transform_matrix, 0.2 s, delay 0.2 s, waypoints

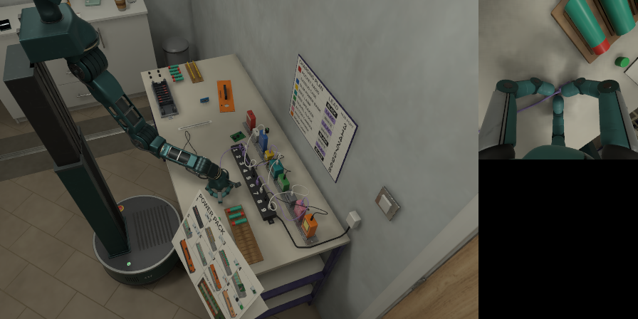R 441 -319 -1, -3 -18 -98, -96 -27 8, 14, tips 0 -16 136, 12 7 133, -13 8 135. Base. Camera 221 -1145 1298, 22 60 -77, 94 -34 1
matrix: 0.276 -0.960 -0.034 0.441 -0.947 -0.266 -0.179 -0.319 0.163 0.082 -0.983 -0.001; gripper: 0.014; thumb: 0.000 -0.016 0.136; index: 0.012 0.007 0.133; middle: -0.013 0.008 0.135
base: 0.000 0.000 0.000

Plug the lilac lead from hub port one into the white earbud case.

matrix: 0.274 -0.961 -0.045 0.441 -0.949 -0.262 -0.176 -0.317 0.157 0.091 -0.983 -0.009; gripper: 0.006; thumb: 0.000 -0.010 0.136; index: 0.011 0.006 0.137; middle: -0.008 0.005 0.136
